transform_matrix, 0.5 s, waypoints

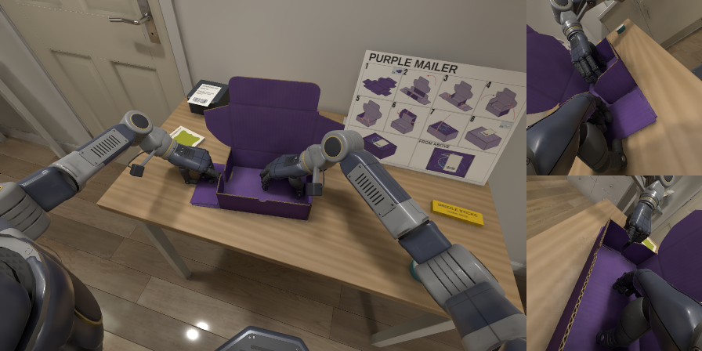R 513 51 797, 2 1 -100, 15 99 1, 77, tips 15 0 124, 21 93 125, 4 93 125, -12 94 122, -28 95 107. L 503 276 779, 2 -15 -99, -12 98 -15, 18, tips 17 -23 106, 17 -69 107, 6 -44 74, -10 -40 66, -21 -39 59. Base. Head 12 52. Camera 103 17 1386, 60 13 -79, 21 -98 0
right matrix: -0.989 0.148 0.016 0.513 0.148 0.989 0.011 0.051 -0.014 0.013 -1.000 0.797; gripper: 0.077; thumb: 0.015 0.000 0.124; index: 0.021 0.093 0.125; middle: 0.004 0.093 0.125; ring: -0.012 0.094 0.122; little: -0.028 0.095 0.107
left matrix: -0.992 -0.123 0.020 0.503 -0.125 0.981 -0.151 0.276 -0.001 -0.152 -0.988 0.779; gripper: 0.018; thumb: 0.017 -0.023 0.106; index: 0.017 -0.069 0.107; middle: 0.006 -0.044 0.074; ring: -0.010 -0.040 0.066; little: -0.021 -0.039 0.059
base: 0.000 0.000 0.000
head: 0.210 0.906

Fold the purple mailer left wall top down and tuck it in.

right matrix: -0.989 0.149 0.004 0.512 0.149 0.989 -0.001 0.050 -0.004 -0.001 -1.000 0.786; gripper: 0.080; thumb: 0.016 0.001 0.125; middle: 0.003 0.100 0.126
left matrix: -0.992 -0.123 0.018 0.503 -0.125 0.974 -0.188 0.273 0.006 -0.188 -0.982 0.778; gripper: 0.019; thumb: 0.018 -0.024 0.106; index: 0.016 -0.073 0.109; ring: -0.010 -0.041 0.065
